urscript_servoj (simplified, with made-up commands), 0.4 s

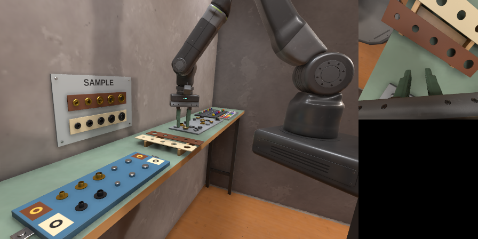R joints -45 45 102 1 34 66, 403 257 63, -1 0 -100, 37 93 0, 27. Torso joints 494. Base. Camera -217 654 244, 83 -51 -22, -51 -86 5
servoj([-0.7908, 0.7800, 1.7757, 0.0132, 0.5870, 1.1535])
rq_move(193)
set_torso([0.494])
set_base([0.000, 0.000, 0.0000])

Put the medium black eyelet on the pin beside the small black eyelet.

servoj([-0.5357, 0.7898, 1.7782, -0.0067, 0.5748, 1.1666])
